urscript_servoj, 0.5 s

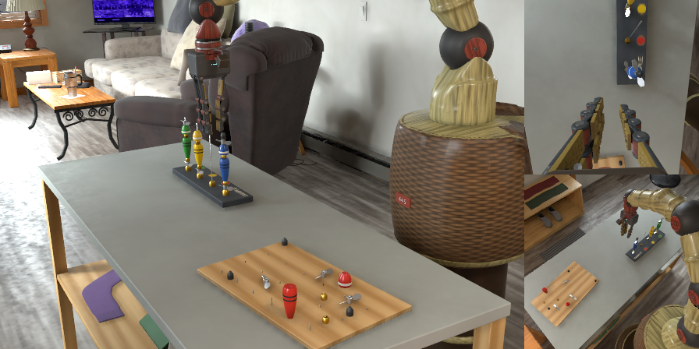R joints 18 22 25 80 0 53 65, 633 -197 231, -1 -1 -100, -99 -12 1, 24. Torso joints 287. Base. Camera 1148 1339 628, -37 -88 -31, -92 39 -3
servoj([0.3153, 0.3793, 0.4400, 1.3997, -0.0083, 0.9215, 1.1404])
rq_move(208)
set_torso([0.287])
set_base([0.000, 0.000, 0.0000])

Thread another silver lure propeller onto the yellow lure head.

servoj([0.1215, 0.3624, 0.4656, 1.4341, 0.0018, 0.8761, 1.3960])
